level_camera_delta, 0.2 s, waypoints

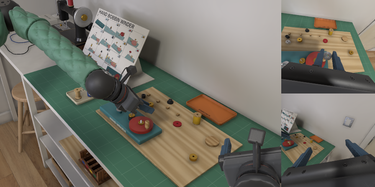R 249 415 457, 34 17 92, 87 -43 -25, 110. L 28 573 795, 70 64 33, 43 0 -90, 27. Camera 716, 0 54 84, 100 -1 0

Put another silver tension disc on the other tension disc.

R500500500500500500500 L463505542500495501489
